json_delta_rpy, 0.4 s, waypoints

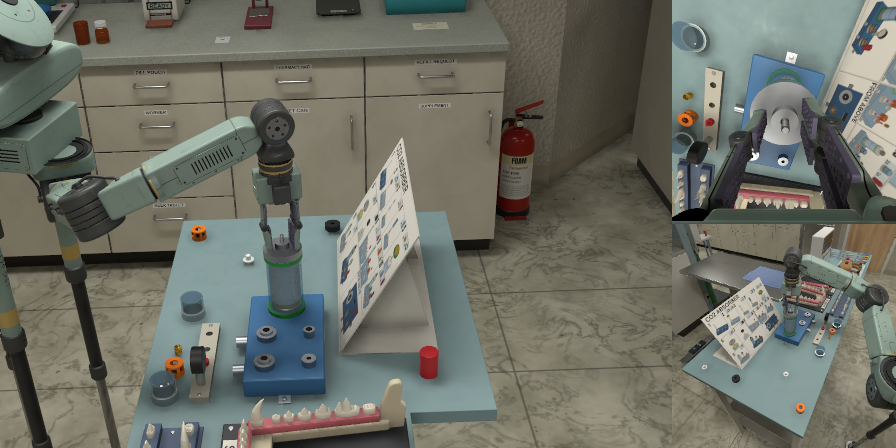R 743 -109 203, 0 0 -100, 86 50 0, 37. Base. Camera 1231 -1505 1090, -23 83 -50, 97 24 -3

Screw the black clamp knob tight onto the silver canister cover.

{"arm": {"position": {"x": 0.0, "y": 20.2, "z": 28.9}, "rotation": {"roll": 0.0, "pitch": 0.0, "yaw": 4.0}}, "base": {"forward": -0.1, "left": -0.2, "turn_left": 0.0}}
